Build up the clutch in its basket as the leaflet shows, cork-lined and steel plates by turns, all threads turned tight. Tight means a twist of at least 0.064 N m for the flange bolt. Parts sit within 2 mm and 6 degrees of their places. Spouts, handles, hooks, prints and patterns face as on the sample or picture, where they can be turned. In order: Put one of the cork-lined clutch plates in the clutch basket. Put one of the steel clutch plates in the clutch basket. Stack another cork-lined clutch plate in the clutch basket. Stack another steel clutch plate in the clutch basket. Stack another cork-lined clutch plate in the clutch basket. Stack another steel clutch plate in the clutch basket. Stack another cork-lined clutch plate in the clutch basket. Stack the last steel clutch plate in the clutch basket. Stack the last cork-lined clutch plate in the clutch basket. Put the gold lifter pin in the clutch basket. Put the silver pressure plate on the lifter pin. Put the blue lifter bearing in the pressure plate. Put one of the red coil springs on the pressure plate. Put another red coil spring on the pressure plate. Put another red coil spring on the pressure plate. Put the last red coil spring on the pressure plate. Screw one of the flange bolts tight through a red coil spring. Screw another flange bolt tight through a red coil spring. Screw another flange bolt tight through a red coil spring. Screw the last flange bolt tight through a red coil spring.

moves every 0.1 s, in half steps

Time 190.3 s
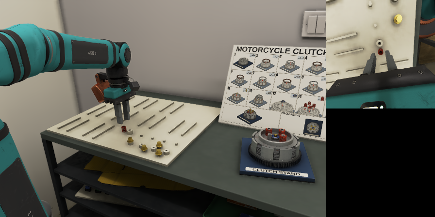C521 R457599477500600500447500415028

hold
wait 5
R501498497
hold
hold
R502506499
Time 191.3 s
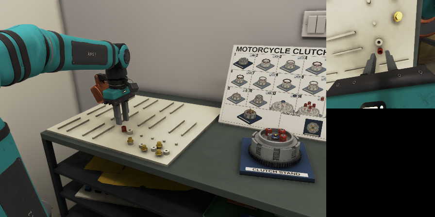C521 R456599478500600500447500415028

R502514499
R502522499
R500526500
R500526500
R500524500
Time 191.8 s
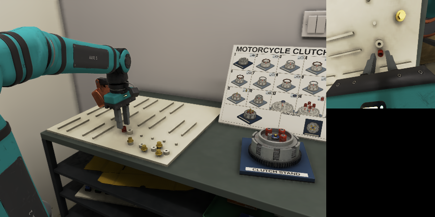C521 R457604478500600500447500415028

hold
R499508498
hold
hold
R499498498500502500473
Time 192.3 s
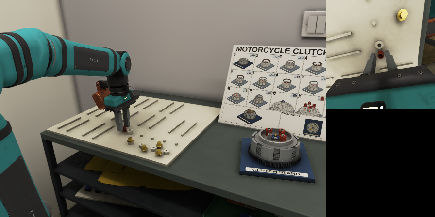C521 R457606478500600500447500415026

hold
hold
hold
R501490497
R501476497
R501462497
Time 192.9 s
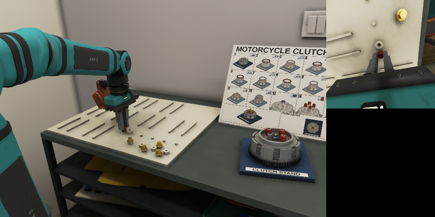C521 R457605478500600500447500415016

R499456498
R499462498
R499474498
hold
hold
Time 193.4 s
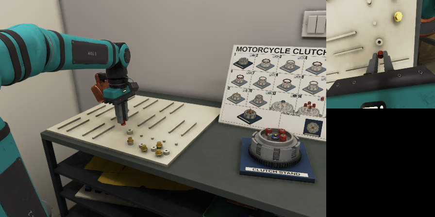C521 R457599478500600500447500415016

hold
hold
R510488494500498500500
R522474486
R548452475502494499500
R572436460502494499500
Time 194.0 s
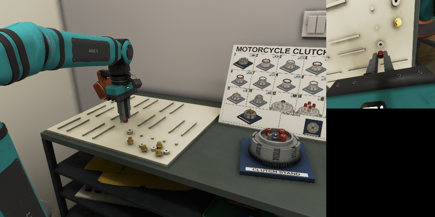C521 R460595476500600500448500415016

R598432449502492499500
R615438438499492498500
R625454433499490498500
R632468429499490498500
R636482427499490498500
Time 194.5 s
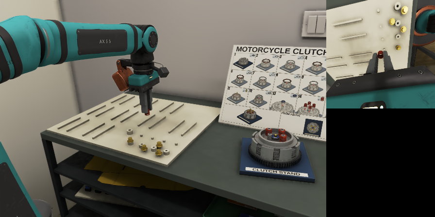C521 R482585465499600501453501412016

R637488426499490498500
R638492428499490498500
R638492428497490499500
R638492426497490499500
R638492426497490499500
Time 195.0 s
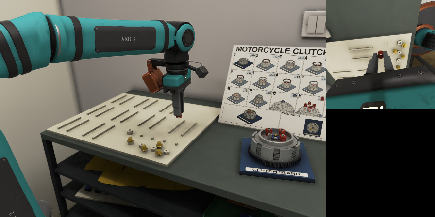C521 R508583451499600501459500409016

R638492426499490498500
R638492426499490498500
R638492426498490496500
R638492426498490496500
R639492426499490498500
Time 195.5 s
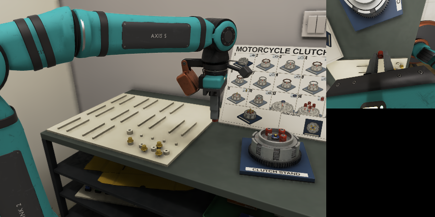C521 R534582438500600501465500406016

R637492427499492498500
R637492427499492498500
R632494430499492498500
R618500437497492499500
R598506447497492499500
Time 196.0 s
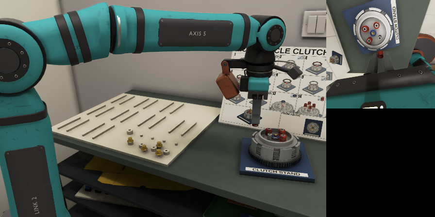C521 R559581425500600501470500404016

R568514464
R539522478
hold
R505512494
hold
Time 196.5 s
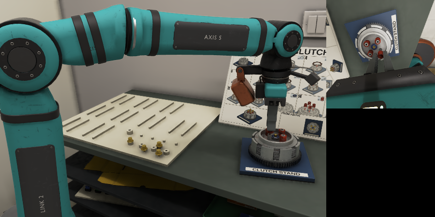C521 R566584421500600500472500404016

hold
R498498501
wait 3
R496496499
hold
hold
R496498499
R496502499
